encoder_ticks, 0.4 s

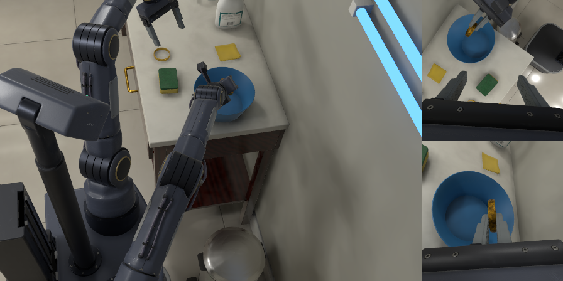R joints -58 79 2 42 155 -27 -33, 464 462 153, 43 64 -63, 81 4 59, 11. L joints 51 6 -10 66 15 97 60, 296 560 320, 31 -28 -91, -84 -53 -12, 87. Torso joints 522. Camera 96 -532 1400, 19 53 -83, 97 -22 8
1383,2952,2070,2522,3811,1745,1668,11,2630,2115,1933,2795,2222,3148,2726,87,522

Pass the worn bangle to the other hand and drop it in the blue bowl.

1402,3055,2182,2305,3731,1496,1736,7,2630,2114,1933,2798,2222,3147,2725,87,523
